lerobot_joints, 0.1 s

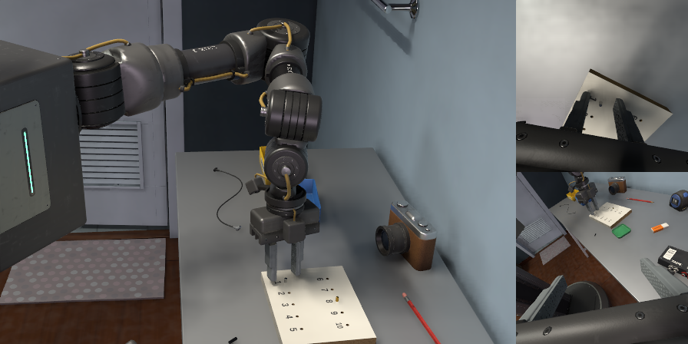R joints 73 40 -57 103 -67 31 -115, 484 -92 987, -22 83 -51, 98 19 -11, 110. L joints 95 74 -104 134 -79 -7 117, 351 416 818, 5 -3 -100, 54 84 0, 36. Torso joints 649. Camera 860 -487 1533, -48 75 -45, 84 55 3
{"right_j1.pos": 72.7, "right_j2.pos": 40.0, "right_j3.pos": -57.3, "right_j4.pos": 103.4, "right_j5.pos": -67.0, "right_j6.pos": 30.9, "right_j7.pos": -115.4, "right_grip.pos": 100, "left_j1.pos": 94.6, "left_j2.pos": 73.9, "left_j3.pos": -104.0, "left_j4.pos": 134.2, "left_j5.pos": -78.9, "left_j6.pos": -7.5, "left_j7.pos": 116.8, "left_grip.pos": 32, "t1.pos": 648.6}

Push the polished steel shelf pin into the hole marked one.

{"right_j1.pos": 72.7, "right_j2.pos": 40.0, "right_j3.pos": -57.3, "right_j4.pos": 103.6, "right_j5.pos": -67.0, "right_j6.pos": 30.8, "right_j7.pos": -115.3, "right_grip.pos": 100, "left_j1.pos": 97.8, "left_j2.pos": 80.1, "left_j3.pos": -102.1, "left_j4.pos": 138.3, "left_j5.pos": -78.0, "left_j6.pos": -6.4, "left_j7.pos": 114.7, "left_grip.pos": 32, "t1.pos": 648.5}
